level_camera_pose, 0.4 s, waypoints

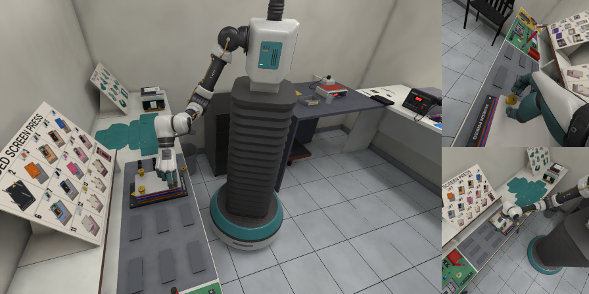R -173 607 586, 0 100 0, 14 0 -99, 37, tips 15 21 124, 24 73 125, 6 74 125, -10 40 66, -21 39 59. Base. Camera 702, 2 60 80, 100 -3 0
R457652397500600500514500401037t500500500i500500500m500500500r500500500l500500500 B500500500

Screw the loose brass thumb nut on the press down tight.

R457653396500600500514500401024t500512500i500489500m500489500
